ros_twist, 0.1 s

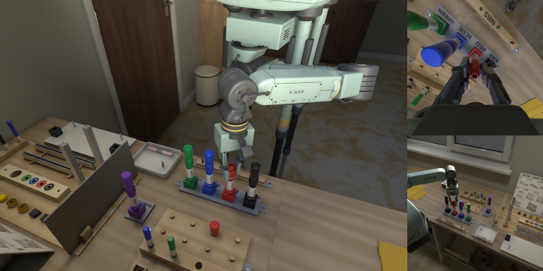R 602 148 869, 0 0 -100, -78 63 0, 23. Base. Camera 1020 357 1355, -64 -46 -62, -57 82 -2

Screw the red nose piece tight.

twist: {linear: {x: 0.000, y: 0.000, z: 0.000}, angular: {x: -0.01, y: 0.01, z: -2.19}}
gripper: {position: 0.000}
cmd_vel: {linear: {x: 0.000, y: 0.000}, angular: {z: 0.00}}
